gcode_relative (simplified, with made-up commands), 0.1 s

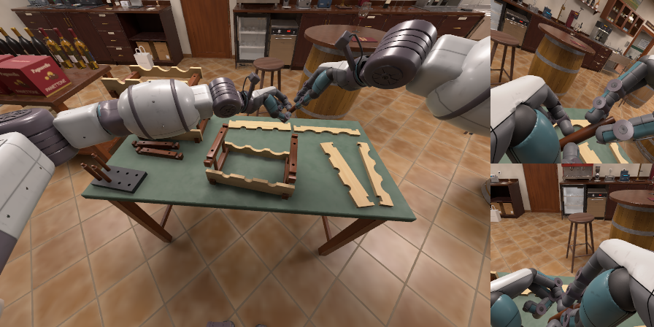R 726 -132 311, 12 52 -85, 99 -16 4, 6, tips 21 42 154, 30 66 155, 5 70 155. L 735 -111 254, -11 -84 -53, -99 14 -2, 3, tips 24 -40 133, 27 -71 135, 9 -55 81. Base. Head 5 50. Camera 211 6 592, 64 5 -77, 8 -100 0

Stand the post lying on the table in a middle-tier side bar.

T1 G91 G1 X0.0 Y0.0 Z0.0 A0.0 B0.0 C0.0 S0.0
T1 M100 (thumb) 0.5 5.6 -2.0
T1 M100 (index) 0.1 -2.7 -1.3
T1 M100 (middle) 0.4 -1.7 -0.7
T2 G91 G1 X0.0 Y0.0 Z0.0 A0.0 B0.0 C0.0 S0.0
